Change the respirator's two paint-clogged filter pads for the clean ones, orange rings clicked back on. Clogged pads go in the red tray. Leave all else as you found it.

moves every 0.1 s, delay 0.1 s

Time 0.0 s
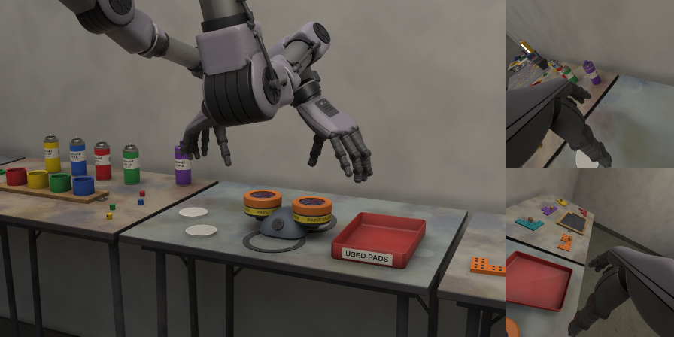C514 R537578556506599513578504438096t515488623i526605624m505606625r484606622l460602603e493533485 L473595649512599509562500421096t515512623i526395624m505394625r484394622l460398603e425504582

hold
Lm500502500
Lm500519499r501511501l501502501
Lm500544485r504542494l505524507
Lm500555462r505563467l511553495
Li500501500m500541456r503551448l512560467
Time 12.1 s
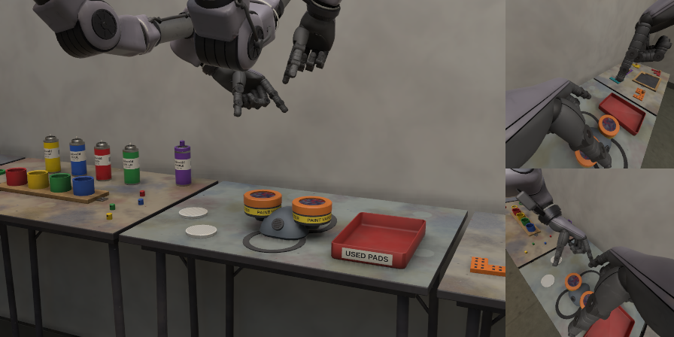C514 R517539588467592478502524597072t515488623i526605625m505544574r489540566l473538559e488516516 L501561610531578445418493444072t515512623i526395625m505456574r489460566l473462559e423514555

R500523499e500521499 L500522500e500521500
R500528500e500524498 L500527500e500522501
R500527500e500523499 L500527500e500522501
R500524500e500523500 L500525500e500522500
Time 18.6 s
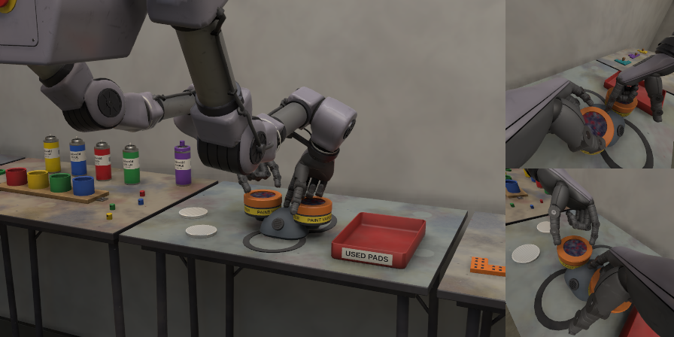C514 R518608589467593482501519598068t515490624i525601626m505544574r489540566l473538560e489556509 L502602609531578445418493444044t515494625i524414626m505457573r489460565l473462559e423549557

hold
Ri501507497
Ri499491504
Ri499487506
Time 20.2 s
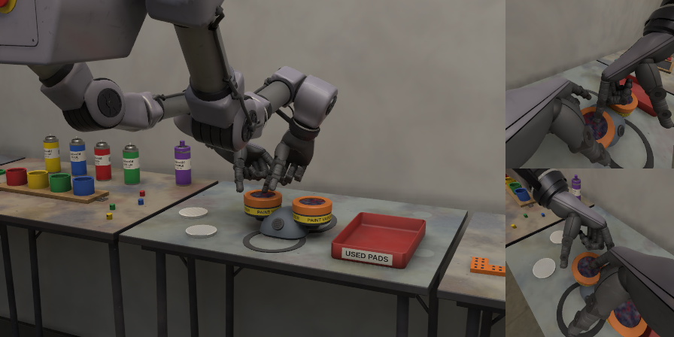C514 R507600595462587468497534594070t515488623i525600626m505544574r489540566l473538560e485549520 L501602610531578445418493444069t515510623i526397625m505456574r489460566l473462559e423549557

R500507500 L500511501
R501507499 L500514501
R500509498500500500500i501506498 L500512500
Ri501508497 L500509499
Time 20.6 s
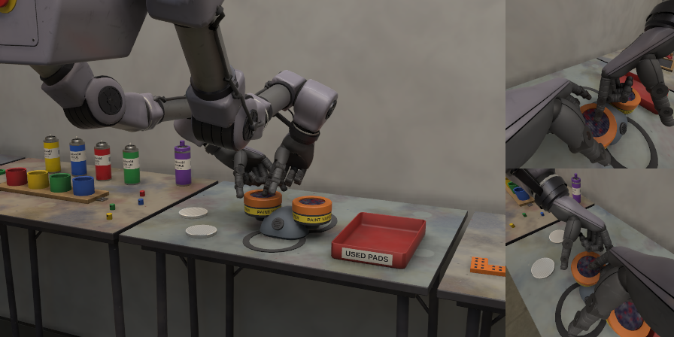C514 R507602596461587469497533594069t515488623i525599626m505544574r489540566l473538560e486549520 L501606610531578445418493444069t515510623i526397625m505456574r489460566l473462559e423548558

Ri501510497 L500507499
Ri501511496 L500505499
Ri501512496 L500502500
R499508497i501511496
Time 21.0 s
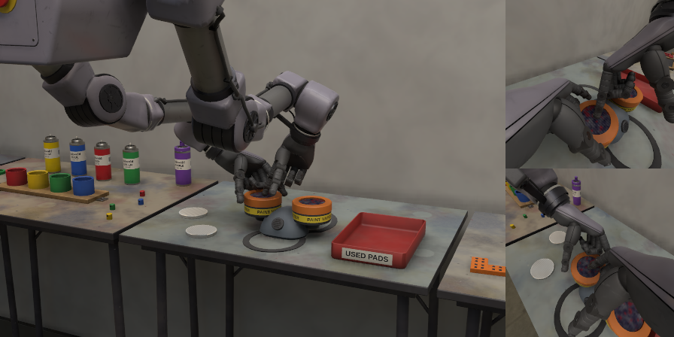C514 R507602596461587470497531595070t515488623i525601626m505544574r489540566l473538560e486549519 L502609610531578445418493444069t515510623i526397625m505456574r489460566l473462559e423547559

R499508497i501511496
hold
hold
hold
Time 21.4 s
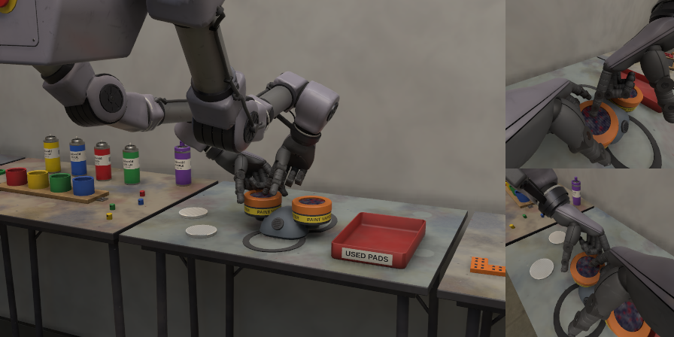C514 R507602596461587471497531595073t515488623i526607624m505544574r489540566l473538560e486550519 L502609610531578445418493444069t515510623i526397625m505456574r489460566l473462559e423547559

L499500499
Ri500503499
Ri500501500
Ri500498501 L499501499
Ri499496501
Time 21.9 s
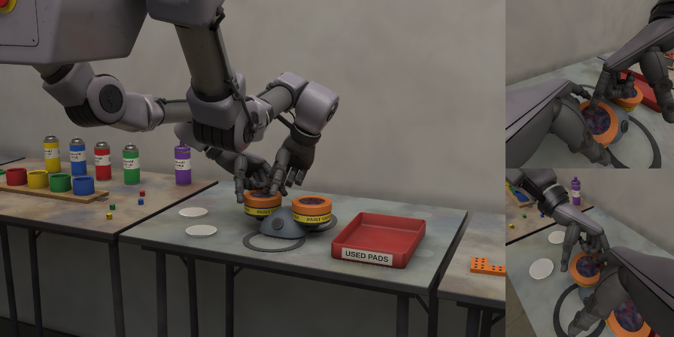C514 R507602596461587471497531595075t515488623i527612622m505544574r489540566l473538560e486550519 L502609610531578445418493444069t515510623i526397625m505456574r489460566l473462559e423547559

Ri499495502
Ri499494502 Lt500495501i499504501
Ri499493503 Lt500491501i499507501
Ri499492503 Lt500489501i499510501
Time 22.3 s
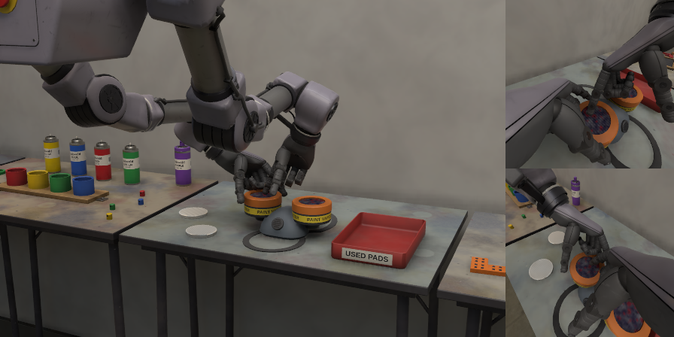C514 R507602596461588471497530595075t515488623i526611622m505544574r489540566l473538560e486550519 L502609610531578445418493444065t515508624i525400625m505456574r489460566l473462559e423547559

Ri499491503 Lt500494500i499510500
Ri499490503 Lt500501500i500503500
Ri499490504 Lt501483501i499513501m500500499r500500499
Ri499489504 Lt502463499i498532499m500500497r500500497l500500498
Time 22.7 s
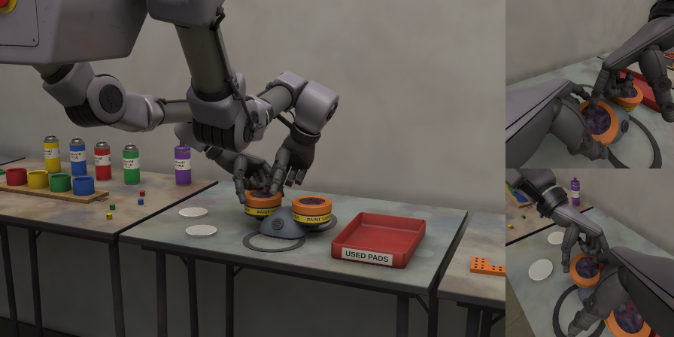C514 R507602596461588471497530595073t515488623i526608623m505544574r489540566l473538560e486550519 L502609610531578445418493444057t515503624i525406626m505456574r489460566l473462559e423547559

Ri499491503 Lt504446491i496548491
Ri499490503 Li496548491m500500497r500500497l500500497
R499510494 L500499499t505448490i496549490m500500497r500500497
R498513494i499490503 L500497499m500500497l500500498
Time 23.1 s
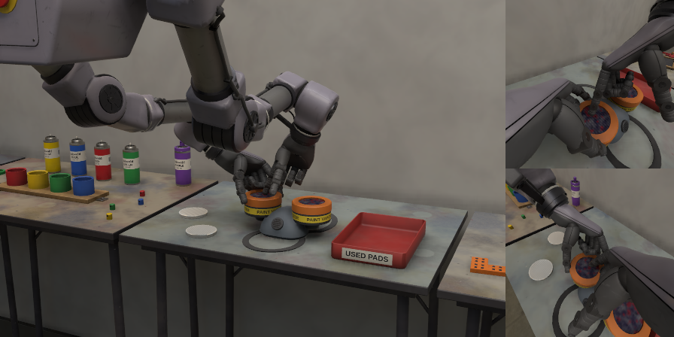C514 R507602596461588471497530595073t515488623i526606624m505544574r489540566l473538560e486550519 L501609610531578445418493444052t513498625i525407626m505456571r489460562l473462556e423547559

R498515493i499490503 L500495499m500500497r500500497l500500498
R498516492 L500493500
R498516491 L501490500t508452491m500500497r500499497l500499498
R498516491 L500492500
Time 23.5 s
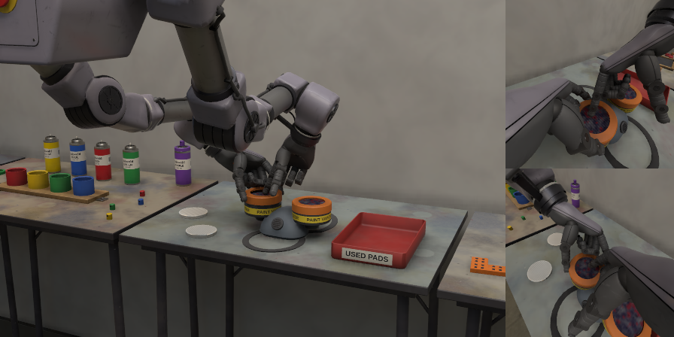C514 R507602597461588473497528596071t515488623i526603625m505544574r489540566l473538560e486550519 L501607610531578445418493443051t511497624i525406626m505456567r489460559l473462554e423548558

L500491499i495552490m500500497r500499498l500499498
Ri499494501 L498493498
Ri499496501 L498496497
Lt509452491m500499498r500499499l500499499
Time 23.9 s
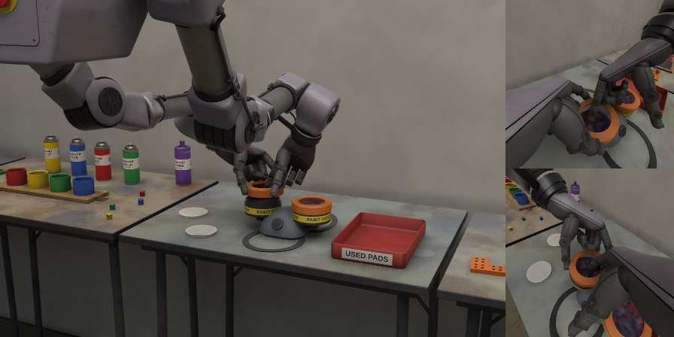C514 R507602598461588474497527596071t515488623i526602625m505544574r489540566l473538560e486550519 L502603610531578446418494443051t511497625i525406626m505456564r488459557l473461552e423548557

hold
Ri500497501 L499501498
R498514490t500501500i499495501
R499500492495500499500t500505502i499494501
R500484494498500500500t500508501i499494500 L498500498
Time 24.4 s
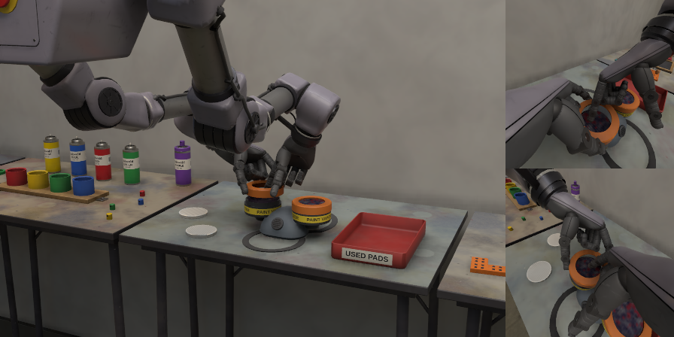C514 R507603597461588474497527596071t515488623i526603625m505544574r489540566l473538560e486550518 L502603610531578445418493444052t513497625i525406626m505455562r488458556l472460551e423548557

R500471494500500500500t500508501i499494500 L492498501t509452490i495553489r500499500
R501466495t500506500i500497499 L485494508
R500475499500502502500t500510501i499490501m500500499r500500499l500500499 L473490514
R498486506502503505500t500501500i500499500m500499500r500500499 L464488516
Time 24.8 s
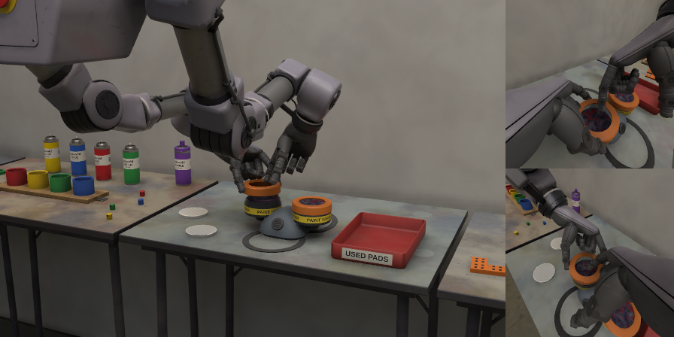C514 R508593595461589475497526596058t515497624i525596625m505544574r489540566l473538560e485551517 L499602611531578446418494444052t514497625i525405625m505455562r488457556l472460551e421550557

R498500514506505508500i500501500m500500501r500500501 L458486519t506455492i495552491
R497511520509507511500m500500501r500500501 L457484520499501500500t506458493i495549493
R497519522511509513500l500500501 L457484520t506461494i496546494
R496522523511509513500 L461486518t506462495i496545495
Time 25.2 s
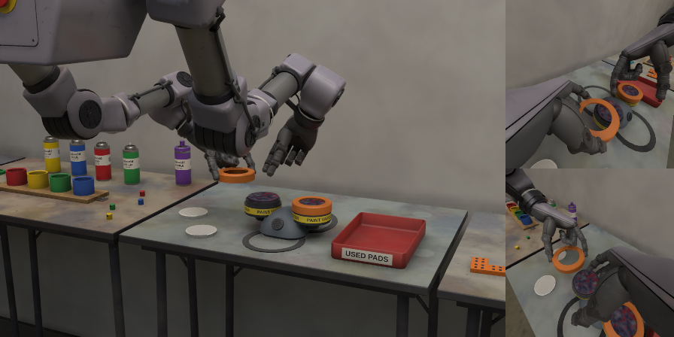C514 R506591600451586484501519598055t515499624i525594626m505543575r489540566l473538559e487551517 L483596618531578445418493444052t515496625i525404625m505455562r488457556l472460551e411554560

R497523518509507510500 L469490514t506463495i496544495
R498521512506505507500 L478492510t505458493i495550492
R500513505 L489496505t505453491i495553490
R501505501 L496499502
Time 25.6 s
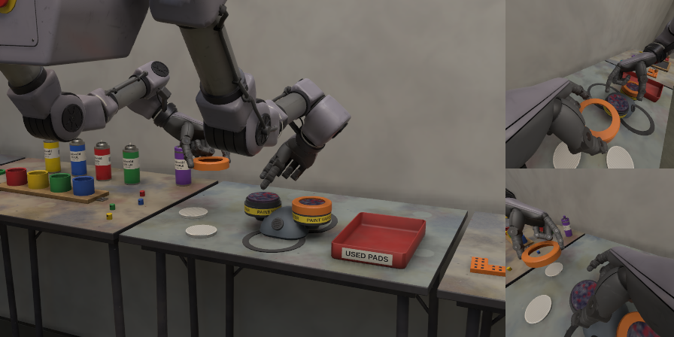C514 R504600608438578498508509599056t515498624i525594626m505543575r489540566l473538560e491551516 L470592624531578445417493444052t516497625i525405625m505455562r488457556l472460551e402555564

R501501500 Li495554489
hold
Lt507453491
hold
L501500500
hold
L501500501
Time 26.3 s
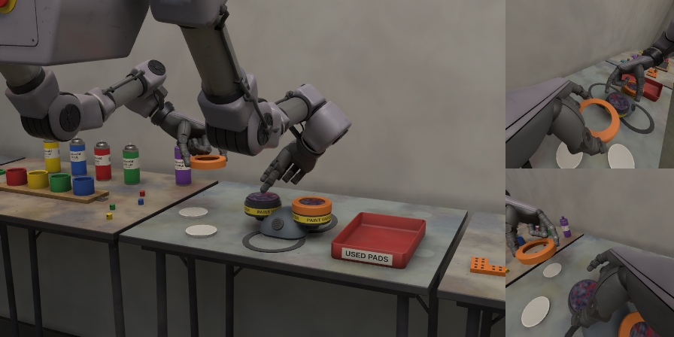C514 R505601608437578500509508599056t515498624i525594626m505543575r489540566l473538560e492551516 L469591625531577445417493444052t515497625i525405625m505455562r488457556l472460551e401555565

hold
hold
hold
R499508500501500500500
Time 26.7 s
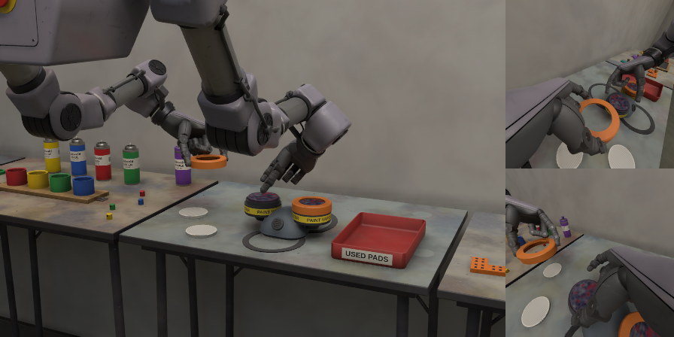C514 R505601608437578500509508599056t515498624i525594626m505543575r489540566l473538560e492551516 L469591625531577445417493444052t515497625i525405625m505455562r488457556l472460551e401554565

R499514501
R500516500501500501500
R500512500
R501510500
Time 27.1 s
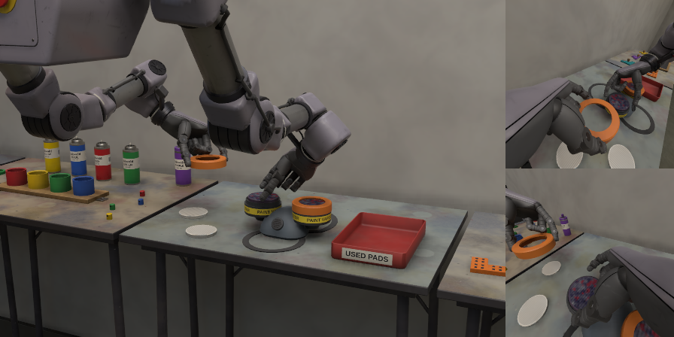C514 R504606608437577501509507599056t515498624i525594626m505543575r489540566l473538560e493550517 L469591625531577445417493444052t515497625i525405625m505455562r488457556l472460551e401554565

R499507501
hold
R500501500
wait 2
Rt500502500i500498500
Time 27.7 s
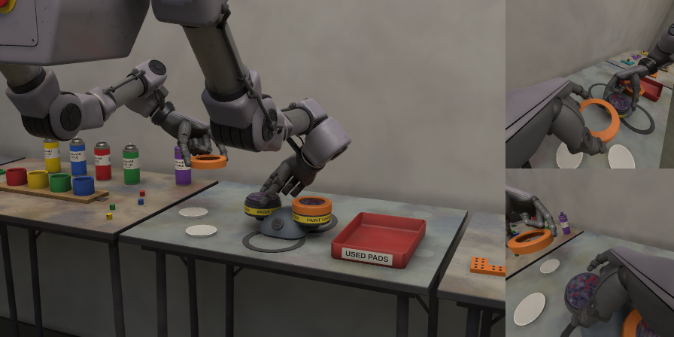C514 R504608608437577501509506599055t515498624i525594626m505543575r489540566l473538560e493549517 L469591625531577445417493444052t515497625i525405625m505455562r488457556l472460551e401554565

Rt500505500i500494500
Rt500508500i499491500
Rt500510500i499490500
Rt500501500i500498500
Rt500504500i500495500m500500498r500500498l500500498
Rt500507500i500493500m500500497r500500497
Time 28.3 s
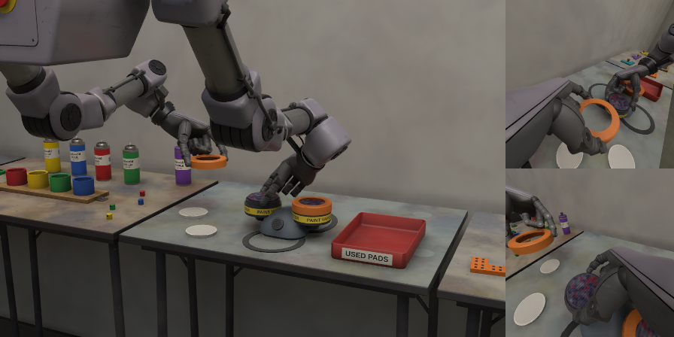C514 R504608608437577501509506599048t515503624i524588625m505543575r489540566l473538560e493549517 L469591625531577445417493444052t515497625i525405625m505455562r488457556l472460551e401554565

R500500500t500508500i499491500m500500497r500500497l500500497
R500499500t500509500m500500497r500500497
R500498500i499492500m500500497r500500497l500500498
R499496499t500509500i499492500m500500497r500500497l500500498
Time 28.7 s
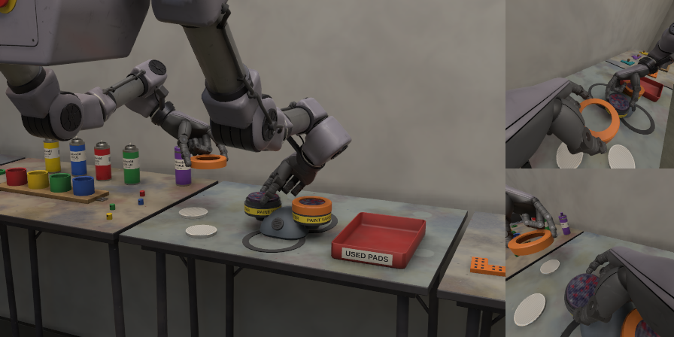C514 R504608609437577501509506599044t515505624i524585625m505544571r489540562l473538557e493549517 L469591625531577445417493444052t515497625i525405625m505455562r488457556l472460551e401554565

R500492500m500500497r500500497l500500498
R501489500500501499500
R509486498499505499500m500500497r500501498l500501498 L500500500
R517486494499509499500
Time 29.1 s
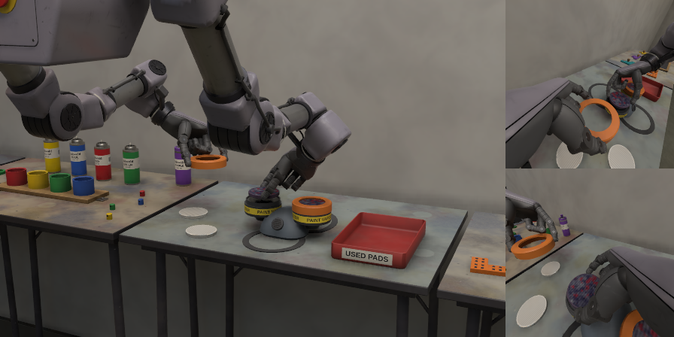C514 R505604608437578501510506599044t514506624i524585626m505544567r489540559l473538555e492550516 L469591625531577445417493444052t515497625i525405625m505455562r488457556l472460551e401554565

R527488491499514498500
R532492489498517497500t502508500m500501498r500501499l500501499
R534494489498518497500
R534496490498518496500
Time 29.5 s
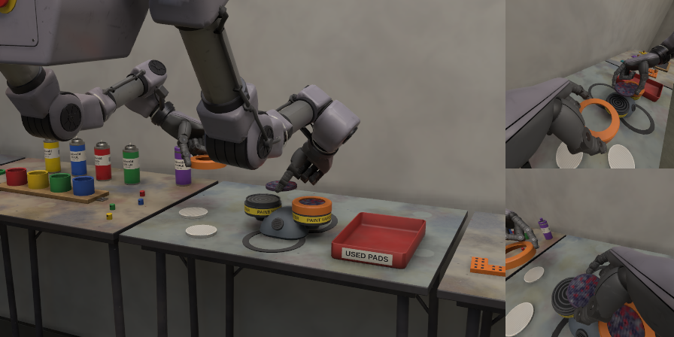C514 R516600605441580512530508595044t515506624i524585626m505544565r488542558l472539553e492555510 L469591625531577445417493444052t515497625i525405625m505455562r488457556l472460551e401554565

R535498490498519496500
R534498490497519497500
R535499489497519497500
R534498490498518496500
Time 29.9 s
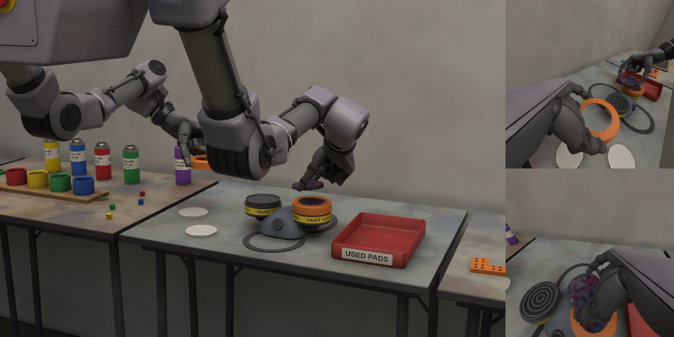C514 R530599601449583524554509583044t515506624i524585626m505545564r488542557l472540553e493558505 L469591625531577445417493444052t515497625i525405625m505455562r488457556l472460551e401554565

R534499489498519496500
R534500489498519496500
R533500490498518496500
R534501491498519496500
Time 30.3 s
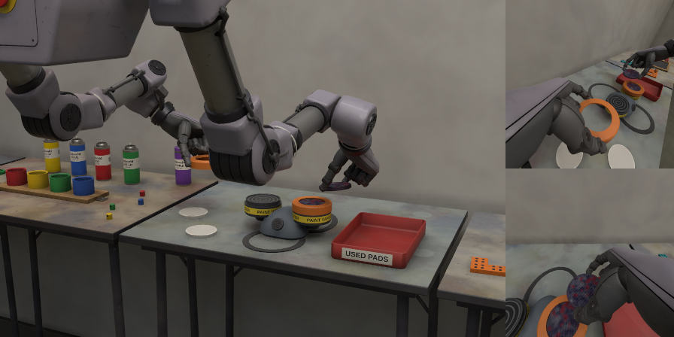C514 R545599597462586533575508566044t515506624i524585626m505545564r488542557l472540553e494559502 L469591625531577445417493444052t515497625i525405625m505455562r488457556l472460551e401554565

R534504491498519497500
R533508490498518497500
R532515490497517496500 Lt507454491i495555489
R527521492498515497500
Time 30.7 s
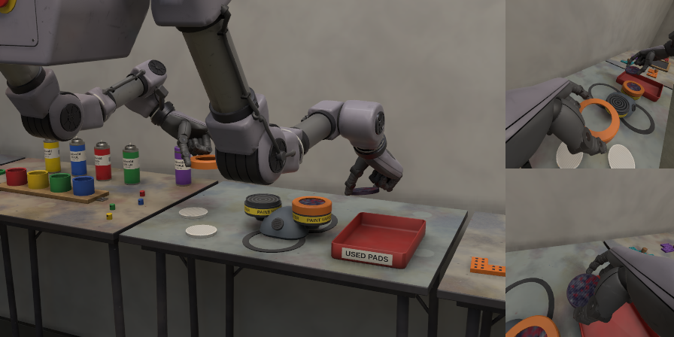C514 R559601593474589539589506545044t515506624i524585626m505545564r488542557l472540553e497559501 L469591625531577445417493444052t515497625i525405625m505455562r488457556l472460551e401554565

R518524495499511498500 L500500500
R509522497
R503513499499502499500
hold
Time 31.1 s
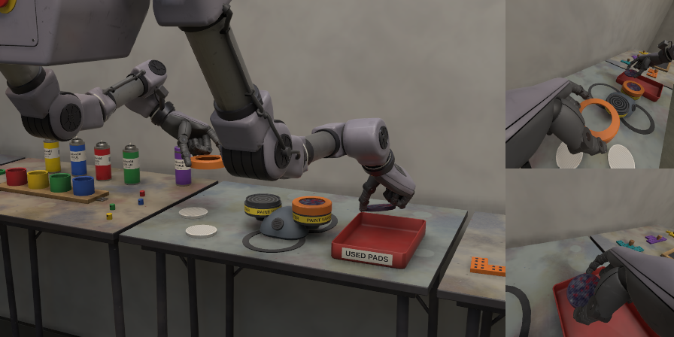C514 R566610592481590540594505533044t515506624i524585626m505545564r488542557l472540553e499558502 L469591625531577445417493444052t515497625i525405625m505455562r488457556l472460551e401554565

R499500501
R499501500
R499502500
R500508500
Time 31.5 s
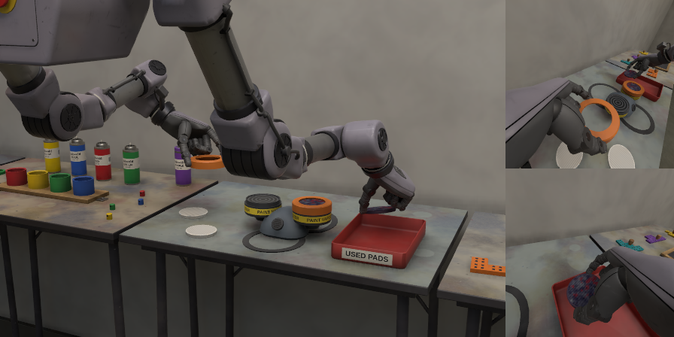C514 R566610592482590540595505532044t515506624i524585626m505545564r488542557l472540553e499558503 L469591625531577445417493444052t515497625i525405625m505455562r488457556l472460551e401554565

R500514501
R500519501
R499521501
R499518500
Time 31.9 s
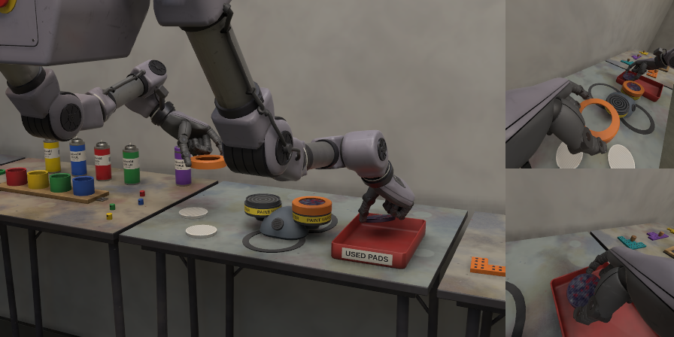C514 R566616592482590539595505532044t515506624i524585626m505545564r488542557l472540553e499557504 L469591625531577445417493444052t515497625i525405625m505455562r488457556l472460551e401554565

R500513500501500500500
R500508500
R500506500
R500504500
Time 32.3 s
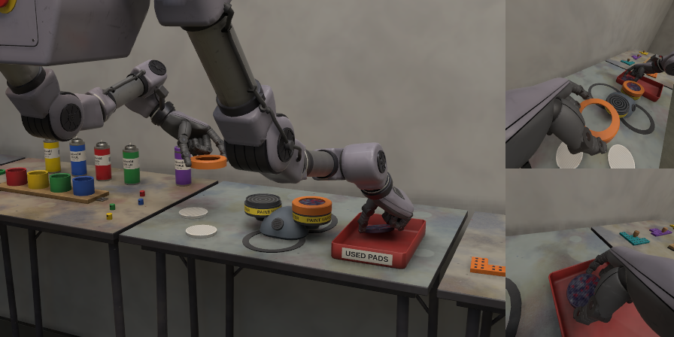C514 R566621592482590540595504532044t515506624i524585626m505545564r488542557l472540553e500556505 L469591625531577445417493444052t515497625i525405625m505455562r488457556l472460551e401554565

hold
hold
hold
R500499500t501504500i500496500
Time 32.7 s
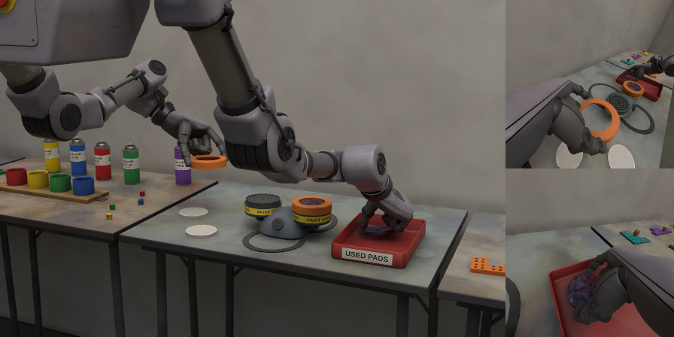C514 R566622592482590540595505532044t515506624i524585626m505545564r488542557l472540553e500556505 L469591625531577445417493444052t515497625i525405625m505455562r488457556l472460551e401554565

Rt499500500i500499500
R500499500t500499500i500501500
R500498500
R500495500t500499500i500501500
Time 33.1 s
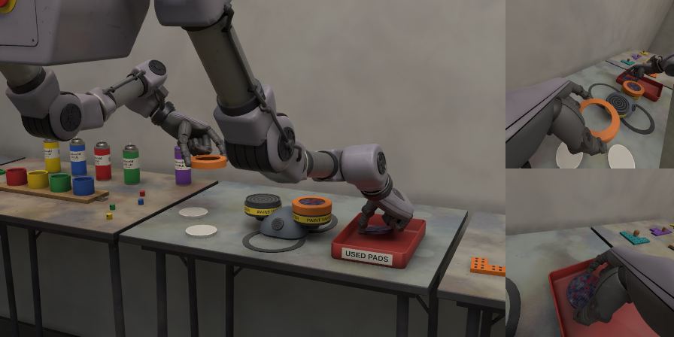C514 R566622592482590540595504532046t515504624i524586626m505545564r488542557l472540553e500556505 L469591625531577445417493444052t515497625i525405625m505455562r488457556l472460551e401554565

R500490500t500499500i500501500
R499481500500499500500t500495500i500505500m500500501
R497472501499497499500t500494500i501508500m500499505r500499504l500499503
R491466503498492498500t500496500m500499507r500499505l500499504
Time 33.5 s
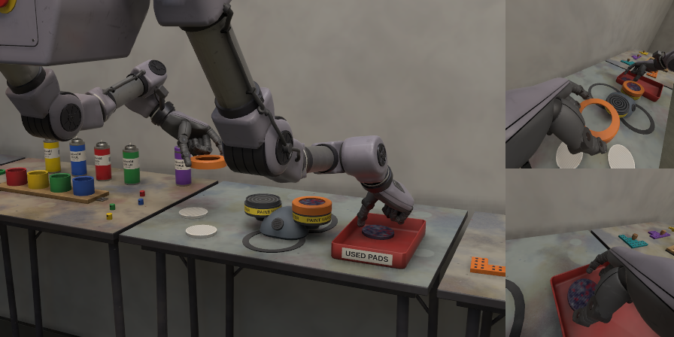C514 R566616592482590540594504533051t515501624i524590626m505544565r488542558l472540553e499557504 L469591625531577445417493444052t515497625i525405625m505455562r488457556l472460551e401554565

R484465505498486496500t500498500i500503500m500499507r500498506l500498505
R479471507498482495500m500500505r500499505l500499504
R477479507497481495500m500500503
R478487507497482495500
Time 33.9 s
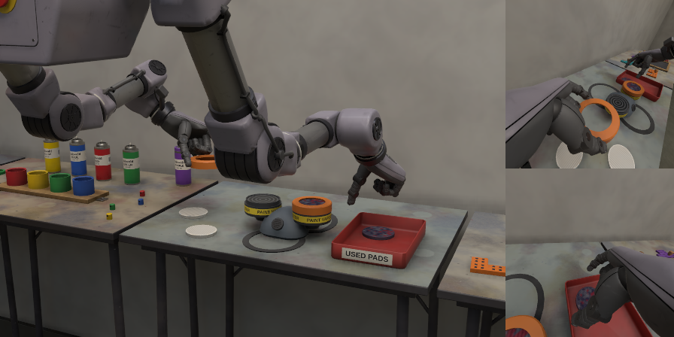C514 R559604594480592534586500551056t515498624i525594626m505543573r489540565l473538558e496559502 L469591625531577445417493444052t515497625i525405625m505455562r488457556l472460551e401554565

R478489507497481495500m500500501r500500501l500500501
R478492506497481495500
R478493506497481495500
R478494506497481495500 Lt505454491i495556488
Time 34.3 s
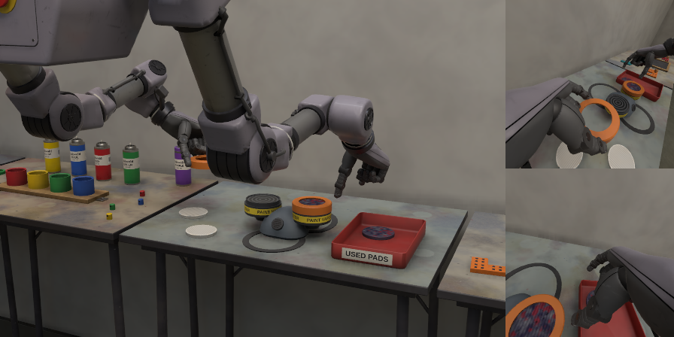C514 R550599596480595524570497572056t515498624i525594626m505543574r489540566l473538560e493559503 L469591625531577445417493444052t515497625i525405625m505455562r488457556l472460551e401554565

R478495507497481495500
R478495507497481495500
R477495506498482495500
R477495506498481494500
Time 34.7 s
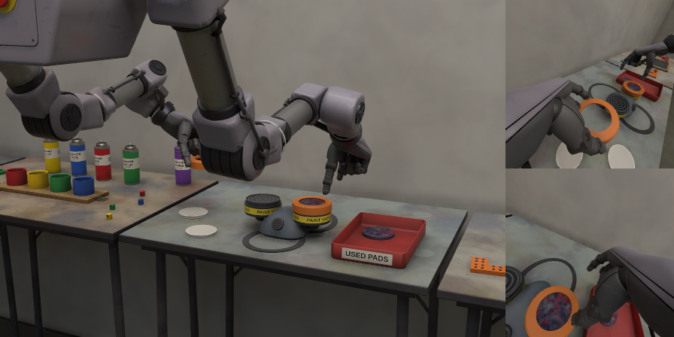C514 R541597598482597515548496588056t515498624i525594626m505543574r489540566l473538560e490558505 L469591625531577445417493444052t514497625i525405625m505455562r488457556l472460551e401554565

R477496506497482495500
R478495507497481495500
R477494507497481495500
R478495506497482495500
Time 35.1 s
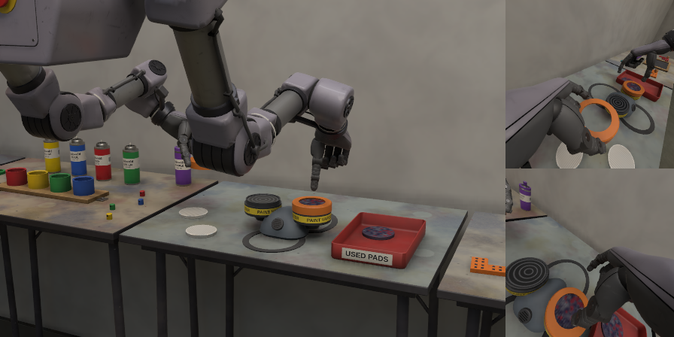C514 R531596601487599507522496597056t515498624i525594626m505543574r489540566l473538560e487557509 L469591625531577445417493444052t514497625i525405625m505455562r488457556l472460551e401554565

R478495506497482495500
R480496505497484495500
R483496504498487496500
R490498502499492498500
